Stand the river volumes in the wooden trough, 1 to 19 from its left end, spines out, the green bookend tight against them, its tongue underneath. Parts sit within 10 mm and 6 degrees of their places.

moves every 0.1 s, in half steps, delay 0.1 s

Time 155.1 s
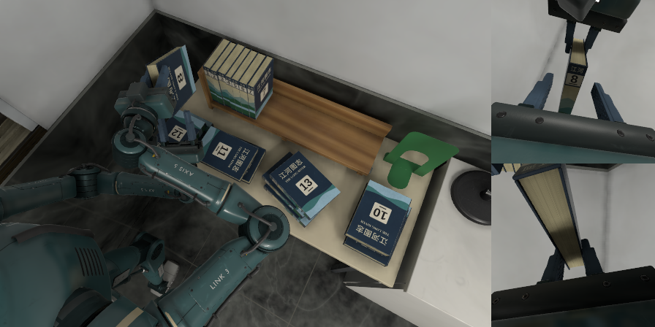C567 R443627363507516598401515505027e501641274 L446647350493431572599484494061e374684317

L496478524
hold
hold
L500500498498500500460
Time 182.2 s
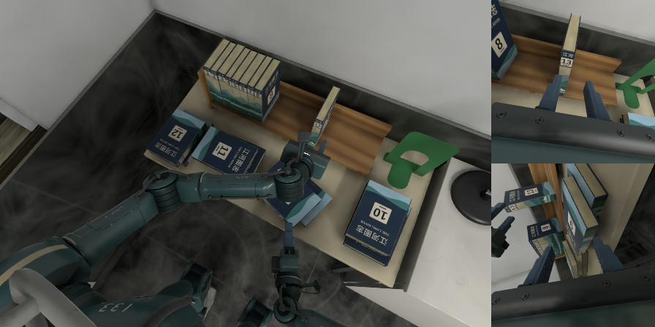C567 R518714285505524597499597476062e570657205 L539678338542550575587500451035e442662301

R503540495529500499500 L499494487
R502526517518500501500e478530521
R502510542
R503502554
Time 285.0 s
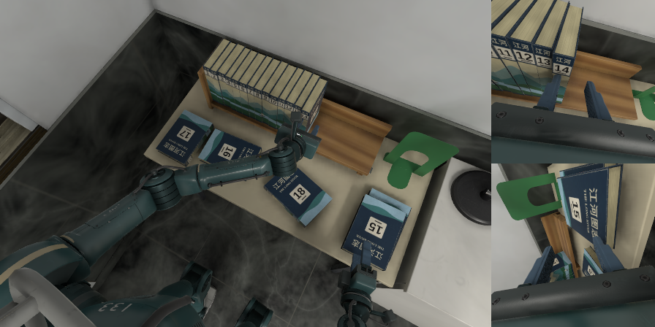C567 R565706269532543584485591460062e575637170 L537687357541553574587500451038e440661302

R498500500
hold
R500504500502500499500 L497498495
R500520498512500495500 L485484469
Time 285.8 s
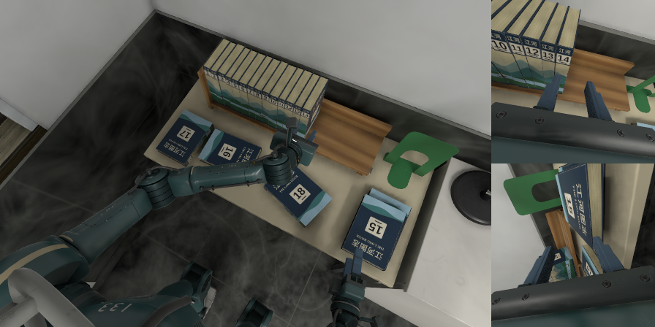C567 R562711267534529589490596473062e575643175 L532681348542553574587499451038e435664304

R494542499527500490500 L492492482
R504526517516500494500
R515510539507500498500
R520500551
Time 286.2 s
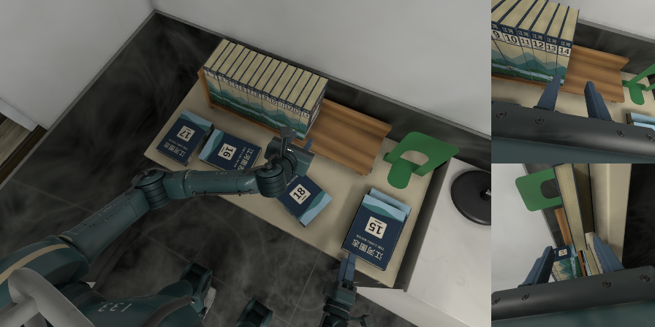C567 R562720269536510593496599491062e572655183 L529678342542553574587500451038e433665304

R520502551
R513502532
R505500512
hold
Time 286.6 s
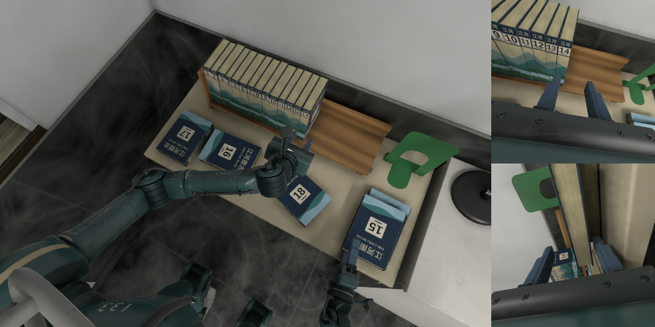C567 R565720277536510593496600491062e572656187 L529678342542553574587500451038e433665304

R500500500500500500460
R500500500500500500460
R500500500500500500460
R500500500500500500460
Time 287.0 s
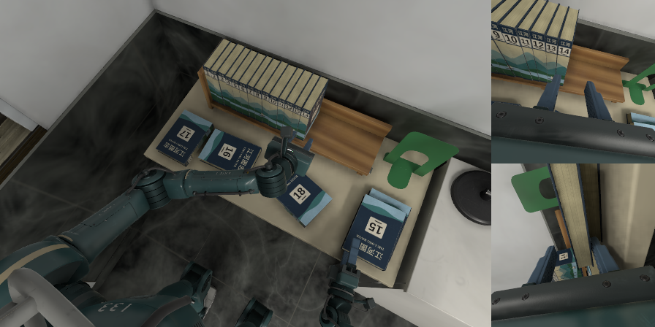C567 R565720277536510593496600491049e572656187 L529678342542553574587500451038e433665304

R500500500500500500460
hold
hold
hold
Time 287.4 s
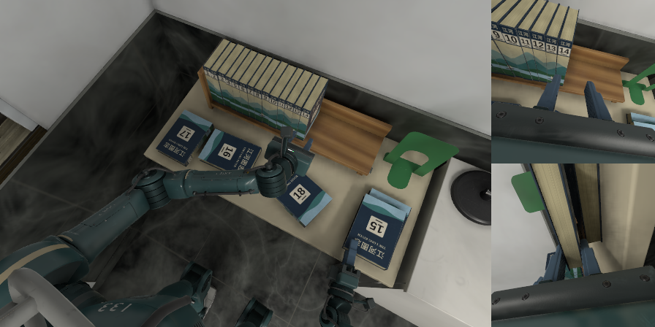C567 R565720277536509593496600491023e572656187 L529678341542553574587500451038e433665304

hold
hold
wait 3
L500502500
hold
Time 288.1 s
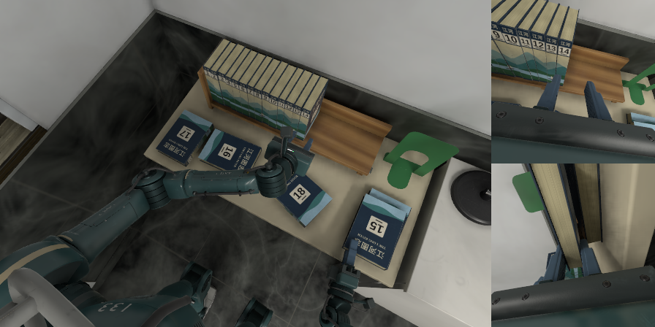C567 R565720277536509593496600492023e571656187 L529678342542553574587500451038e433665304

hold
hold
R503478505e509480498
R508454517498500500500 L499496496505500497523e499508496
R520436544511502499500 L496474476521500489500e490518491
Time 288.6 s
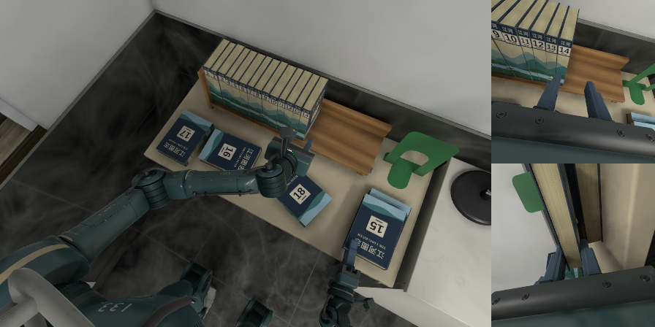C567 R566718278535511593495599490023e573653186 L529678342542553574587500451038e433666304

R527432565523504500500 L493454455540500479500
R512420565522506512500 L490454440552500474500
R493408552516508525500 L491468438554500472500
R479398542512510534500 L490486435556500473500
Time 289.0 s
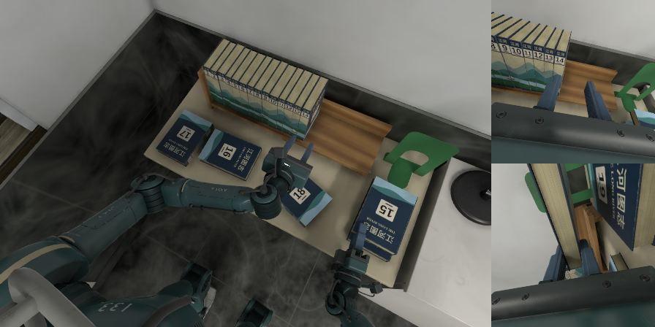C567 R569703290538504592488599501023e574650189 L528670332547524585587501451042e429672301

R476398539512510534500e510472511 L490500435554500474500
R473400541513510536500e510474519 L488514433554500474500
R470404544513510538500e507478529 L489522431554500472500
R470412544513510540500 L488524433552500474500
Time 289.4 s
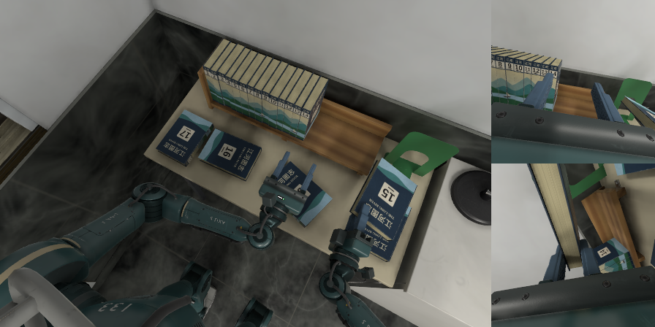C567 R565685297544508590465593509023e576646191 L526670321548486587588503452061e428676297

R470416546514510541500 L492518440550500475500
R467424547514512543500 L504498474540500481500
R466430551513512545500 L517482506526500488500
R464436553515512547500e489490567 L514480518512500493500
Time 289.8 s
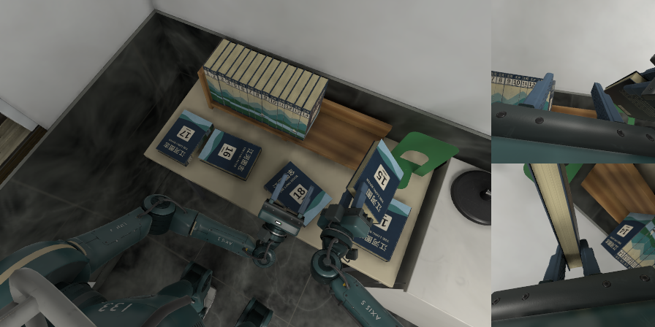C567 R557667308548518586436574521023e575643203 L525673310542448574588504453061e434679291

R464442553514512549500
R460446554514514551500 L500498500
R460448554514514551500
R459448556516514551500
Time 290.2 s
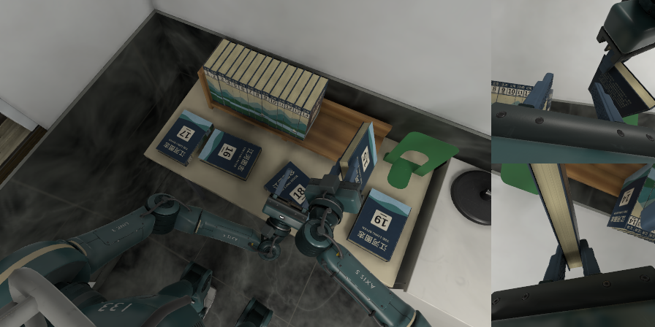C567 R550655319548529583416543533023e571642218 L527671312541445573588504453061e435678291

R459446556516514551500e470494569
R459448556513514553500e466492568
R462450552512512549500e466492560
R476468531511508532500
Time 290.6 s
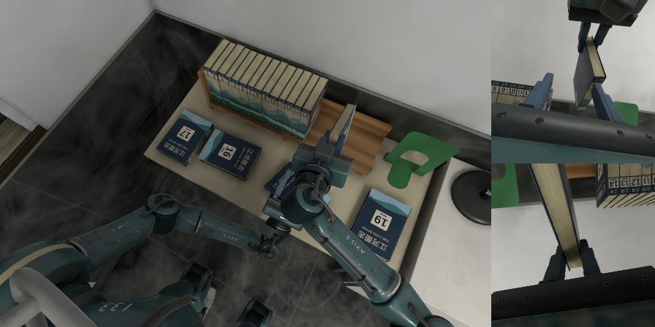C567 R541645331543540581411505545023e564641232 L527671312541445573588504453061e435678291

R491488510
hold
R500498498
L501498502
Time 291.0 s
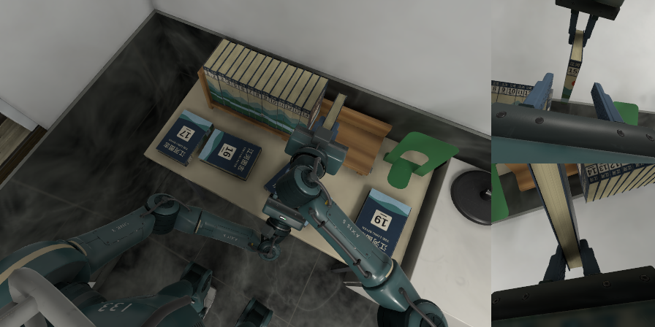C567 R539643333541542581412495547023e563641234 L527671312541445573588504453061e435678291

L512484519500502500500
L521468538
R500498500 L523464547
L524466543e514472520
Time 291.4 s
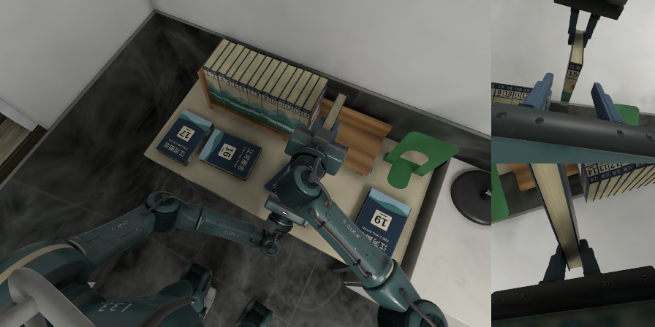C567 R539642333541542581412496547023e563641234 L529667317541445572588504453061e437675293

L523468539500502500500
L520472534
L511482523
hold
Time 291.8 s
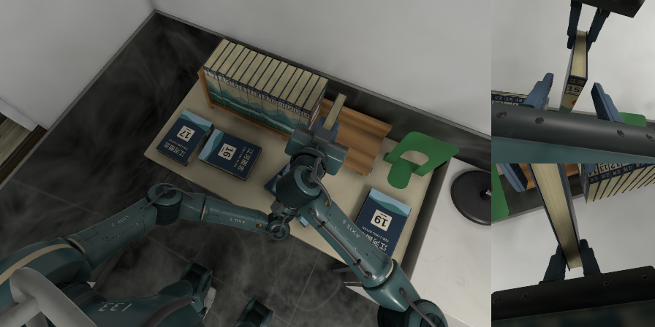C567 R539643333541542581412496547023e563641234 L534661325542445572588504452061e439670296

L500500500
L500500500500500500460
L500500500500500500460
L500500498500500500460
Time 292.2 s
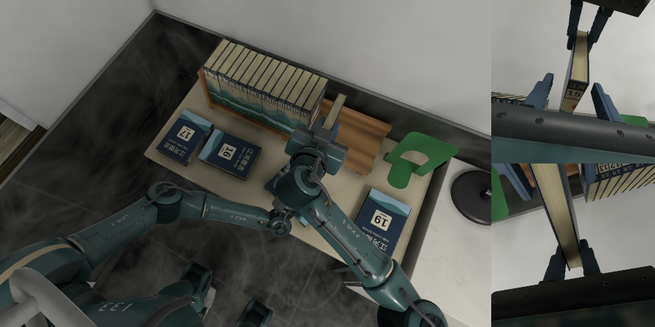C567 R539642333541541581412496547023e563641234 L534661325542445572587504452056e439670296

L500500498500500500460
L498500500500500500461
L498500500
hold
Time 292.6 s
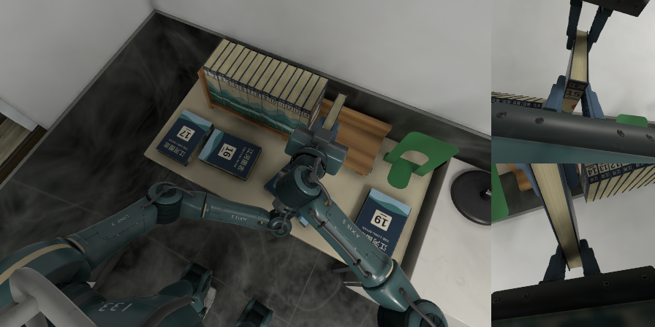C567 R539642333541541581412495547023e563641234 L534661325542445572587504452023e440670296

hold
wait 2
R500498500500500500512
hold
hold
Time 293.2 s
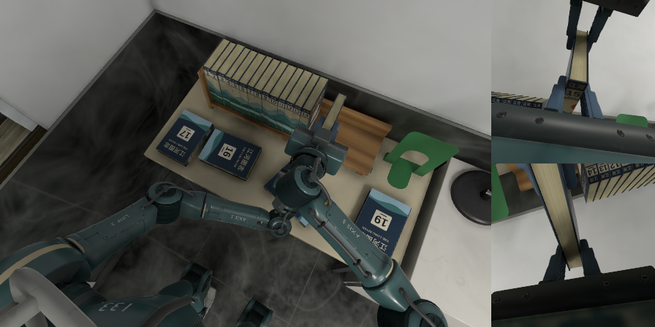C567 R539642333541541581412495547027e563641234 L534661325542446572587504452022e439670296

hold
R493496488500500500527
R484486467
R475476450
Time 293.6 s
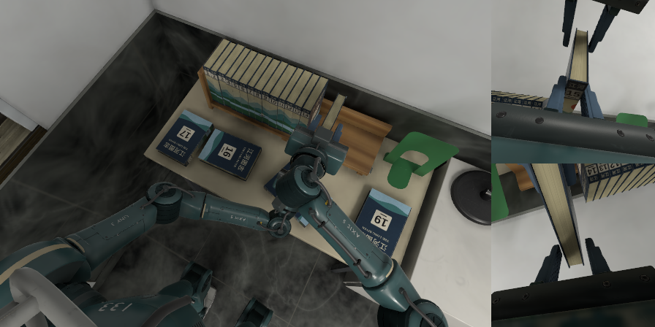C567 R538642332541542581412495547048e564641233 L534661325542446573587504452022e439670296

R472472446
R496484450497496489500e521486472 L497498503495500503500
R541506453489486470500e541480436 L490502508483498510500
R575522455482478458500 L485504511474498514500
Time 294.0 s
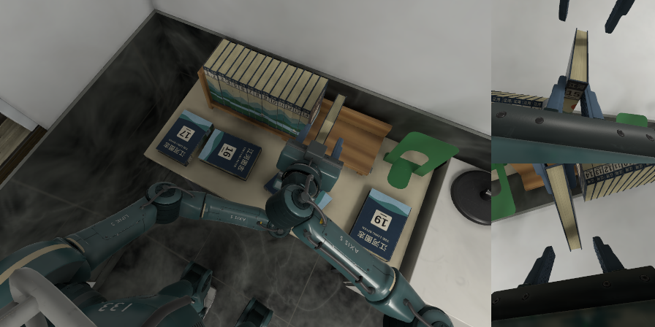C567 R536637321541540582411501545062e568638226 L534661326543450575587504452022e437671297

R588528454479476453500 L483504508472500514500
R585530456479476453500 L481502510472500514500
R584530455479476453500 L481504510472500514500
R582528453479476453500 L485498511472500514500
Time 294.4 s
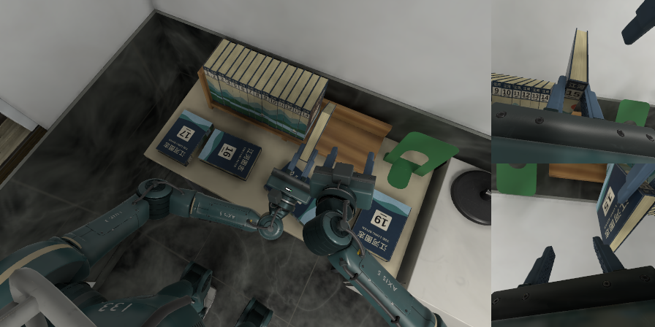C567 R552643313540539583410532529062e575636210 L531663328547470583587503451022e432672299

R577528449482478456500 L491490512476500513500
R562532443485480463500 L503470519483500508500
R543536437486484467500 L520446528491500504500
R519546443486486472500 L529442532493500502500
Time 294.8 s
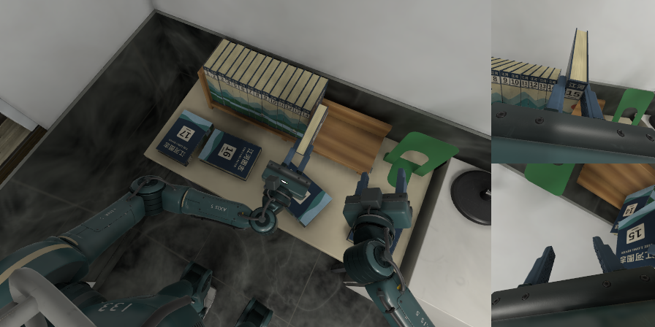C567 R567649303539538584421561509062e578633189 L529661330549492587587503451022e429671302

R492560465488486472500e497500462 L529466532491500504500
R469576490489486470500 L525502531486500507500
R452586509487484468500 L521526530482500508500
R444592517486484467500 L518540527479500509500
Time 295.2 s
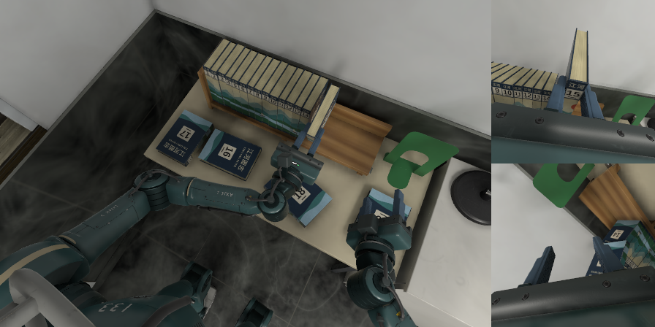C567 R565663295538537585438578494062e577636182 L535656338549504587587502450022e435665303

R443594521486484467500 L516544527479500511500
R441596522486484467500 L516544525479500511500
R443594521486484467500 L516544525479498511500
R443592521486484467500e481548559 L514544524479498511500
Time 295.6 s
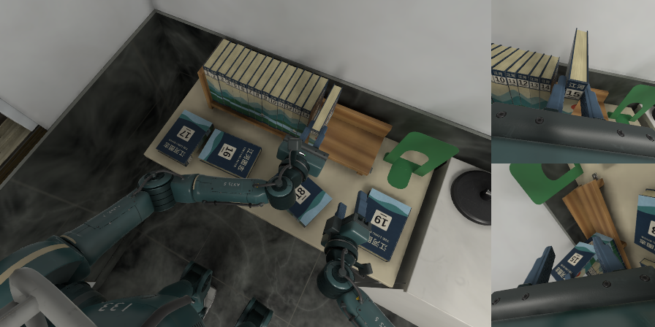C567 R555680299536537586457588480062e576644191 L539664343549520585587501450022e438664302

R446590519486484467500e479542557 L514542526479500511500
R452578517488486472500 L506548534483500510500
R466556512490490481500 L494552548488500505500
R480530505495494488500 L489544545493500502500
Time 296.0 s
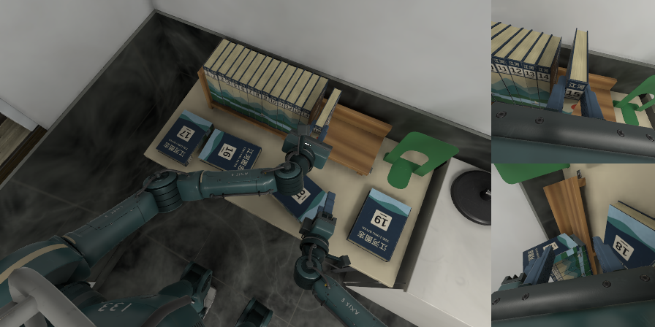C567 R544699303535537586481593468062e572653202 L542674349546538581587500451022e442662301

R491512502 L492522525
hold
hold
hold
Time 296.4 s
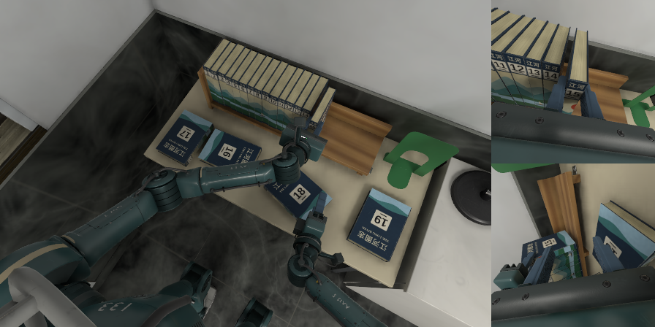C567 R541703303534537586486593466062e570656205 L540680355545541579587500451022e441662301

hold
R500498500
R500496500
hold
hold
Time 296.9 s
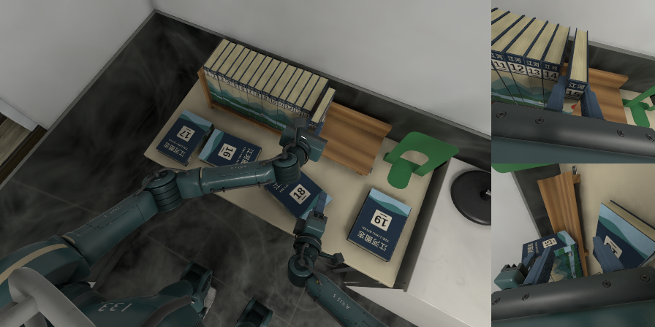C567 R541703304534537586486593466062e570656205 L540680355545541579587500451022e441662301

hold
L493506504504500501500
L487512509
L484518513504500501500
L489516512504500501500
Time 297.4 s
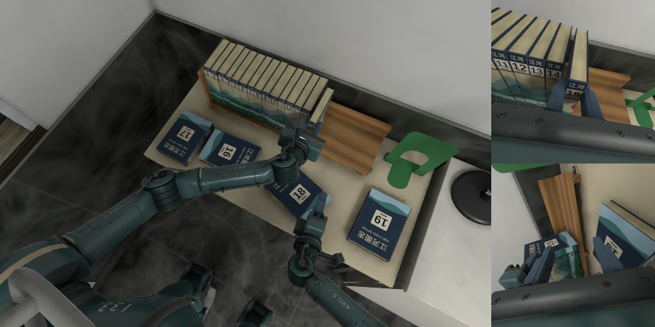C567 R541702304534537586486593466062e570656205 L539682356545541580587501451022e439663302

L492516508502500500500
L495512505500498498500
R500500500 L498508501
hold
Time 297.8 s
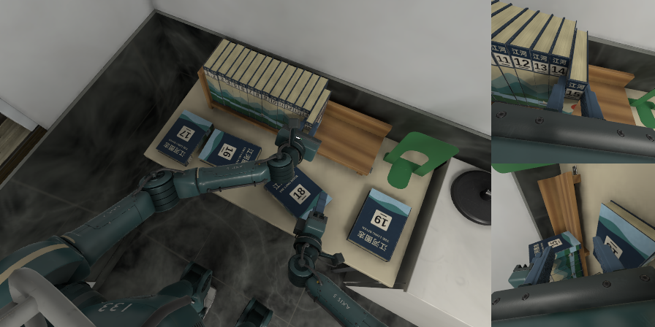C567 R541702304534537586486593466062e570656205 L538684357546540579587499450022e438664302

hold
L498506501500498502512
hold
hold
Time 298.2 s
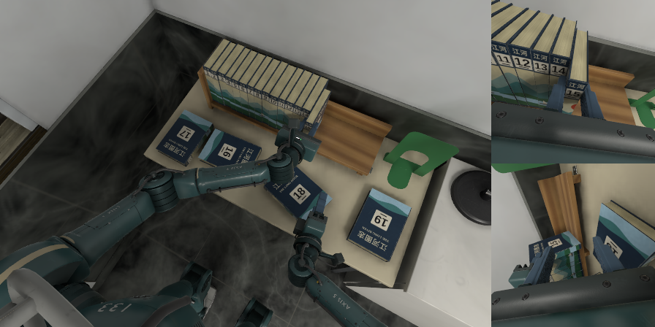C567 R542702304534537586486593466062e570656205 L538685357546540579587500450027e438664302

hold
L491498479
L473494444
L476498432
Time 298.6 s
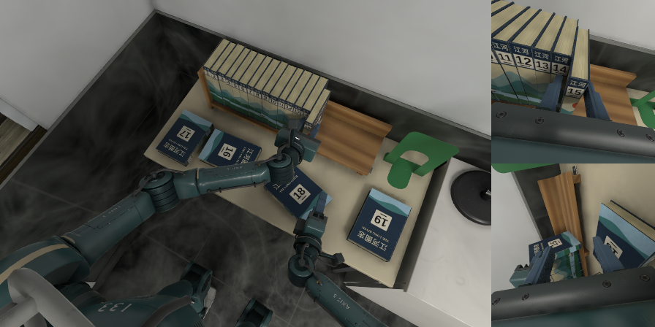C567 R542703304534537586486593466062e570656205 L537685356545541580587500451034e438665302

L504508450
L532512489
L541508533
L533502556
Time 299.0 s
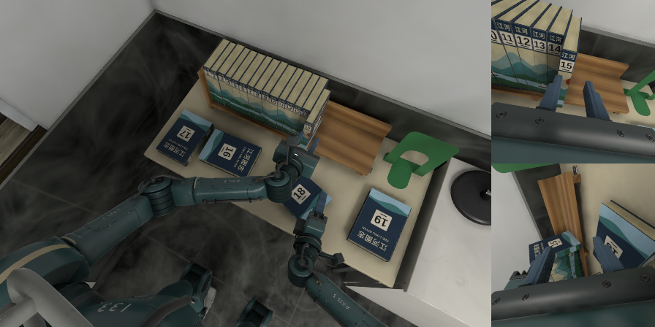C567 R542702304534537586486593466062e570656205 L537686346545541579587500451034e437668300

L523502549
L514500528
L506498510
hold
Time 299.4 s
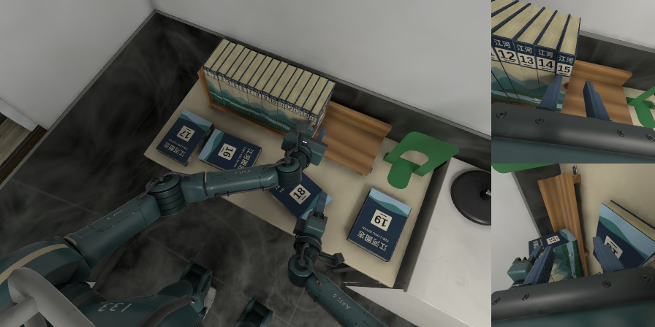C567 R542702304534537586486593466062e570656205 L542686356545540580587500451034e443663299

hold
hold
R461502525498494500500 L482480465
R419504552498490501500e470522569 L464458431
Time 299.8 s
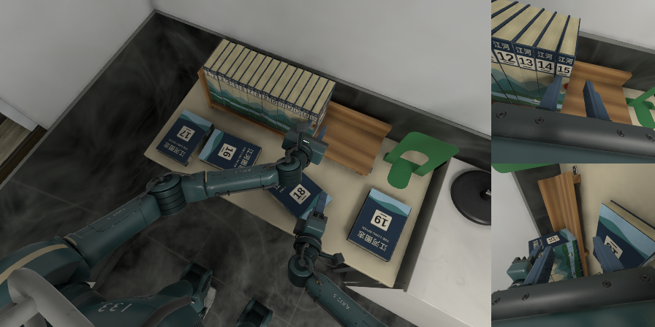C567 R539703305533537587487593465062e569657207 L541685353545540580587500451034e442664300

R397502565498488501500e460524587 L452440428
R399504563498488500500e454522583 L449430450
R401504564498488500500e449520580 L450418479
R401504564498488501500 L448408503500498500500
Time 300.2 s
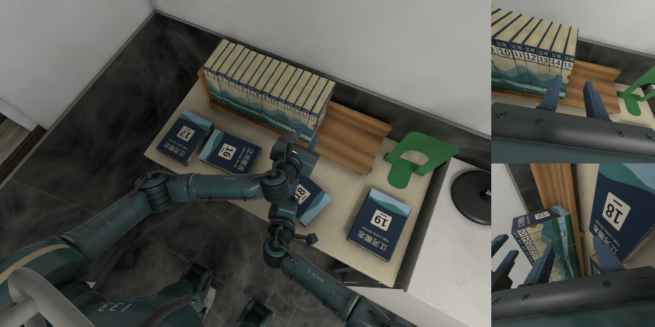C567 R521704317526538588489592463062e563660220 L532673342545541579587500450034e435666302

R399502563498488501500 L447398522
R400504561498488501500 L450404527
R400504561498488501500e431506567 L468438519
R399504563498486500500e428500566 L486476507
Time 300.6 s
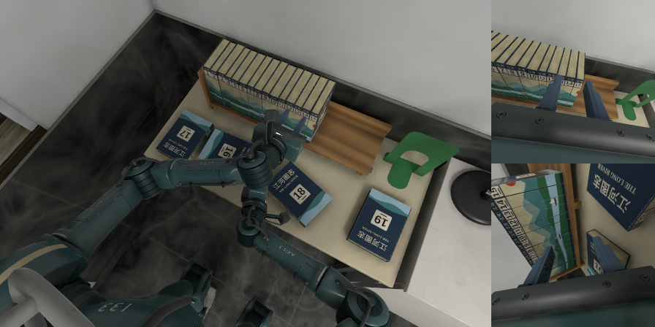C567 R500704330519540590492592461062e550664235 L522654346545540580587500451034e429661309

R400504561498486500500e423498561
R400504561496488501500
R400502561498488501500 L500500500
R407502557498488501500
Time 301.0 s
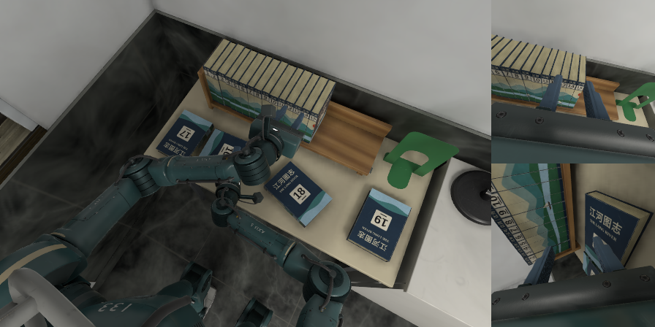C567 R476705345510542590496591458062e528664250 L521653346545541580587500451034e428660310

R441502537
R478500513
R500502500500498500500
hold
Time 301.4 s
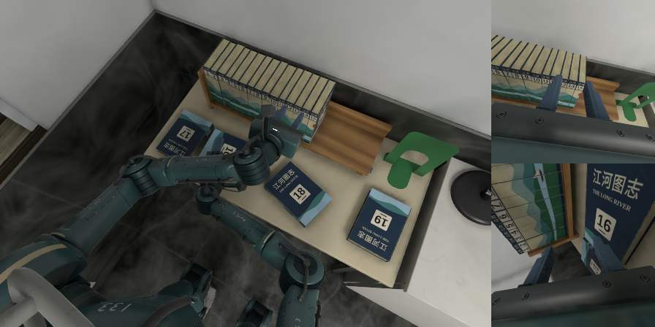C567 R468705349507543590497590458062e521664253 L521653346545541580587500451034e428660310

R502500500
R503504503
R512528517500498500500
R519552532500494500500
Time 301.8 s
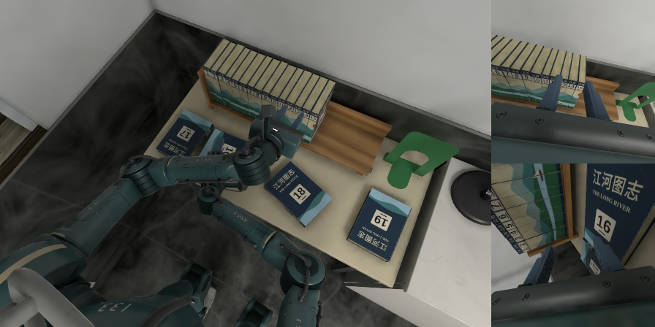C567 R470708351506542590497591458062e521664253 L521653346545541580587500451034e428660310

R514554526
R506540510
R500520500
hold
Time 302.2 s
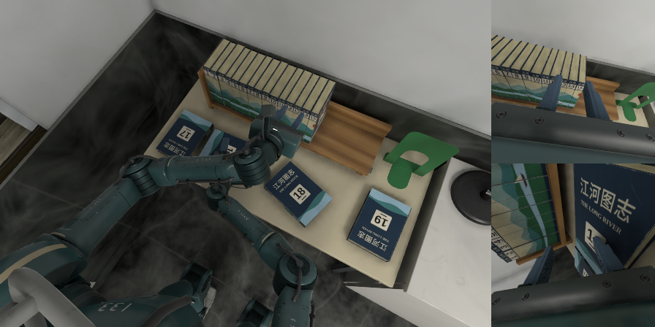C567 R472716354504542591498591458061e517667252 L521653346545541580587500451034e428659310

R500506500500500500500
hold
hold
R488506474e511502497
